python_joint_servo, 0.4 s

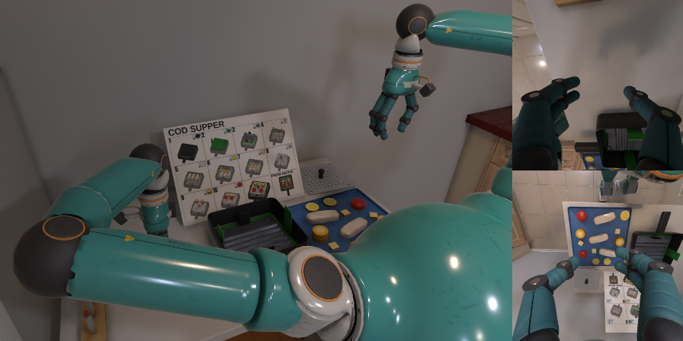R joints 9 146 48 103 -30 95 140, 321 -188 359, 0 0 -100, 0 100 0, 50, tips 0 -34 146, 12 33 147, -12 33 147. L joints 134 98 -113 115 -72 84 23, 406 368 131, -6 3 -100, 97 -25 -6, 64, tips 0 47 146, 12 -33 147, -12 -34 147. Torso joints 437. Base. Camera -214 461 712, 75 -40 -52, -47 -88 0
right.servo_j([0.154, 2.556, 0.838, 1.803, -0.529, 1.665, 2.437])
right.gripper.move(0.050)
right.move_thumb(0.000, -0.034, 0.146)
right.move_index(0.012, 0.033, 0.147)
right.move_middle(-0.012, 0.033, 0.147)
left.servo_j([2.335, 1.709, -1.970, 2.004, -1.255, 1.472, 0.407])
left.gripper.move(0.064)
left.move_thumb(0.000, 0.047, 0.146)
left.move_index(0.012, -0.033, 0.147)
left.move_middle(-0.012, -0.034, 0.147)
torso.move(0.437)
base.move(0.000, 0.000, 0.000)

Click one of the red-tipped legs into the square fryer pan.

right.servo_j([0.153, 2.557, 0.837, 1.803, -0.530, 1.665, 2.437])
left.servo_j([2.288, 1.866, -1.947, 1.927, -1.322, 1.563, 0.147])
left.gripper.move(0.035)
left.move_thumb(0.000, 0.029, 0.146)
left.move_index(0.012, -0.021, 0.147)
left.move_middle(-0.012, -0.021, 0.147)
